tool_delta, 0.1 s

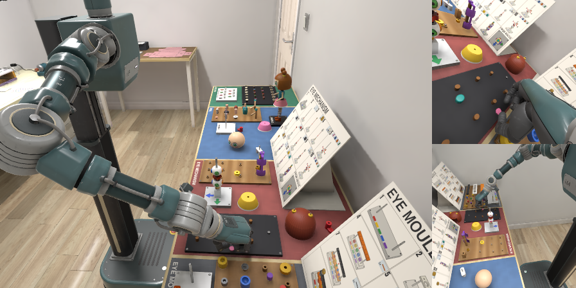R 26 600 465, 3 100 6, 94 -5 34, 10, tips 17 29 107, 18 65 108, 7 44 74, -10 40 66, -21 39 59. Base. Camera 615, -2 52 85, 100 4 0

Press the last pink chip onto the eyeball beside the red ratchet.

R500499505500500500498t500501500i500498500m500500500r500500500l500500500 B500500500
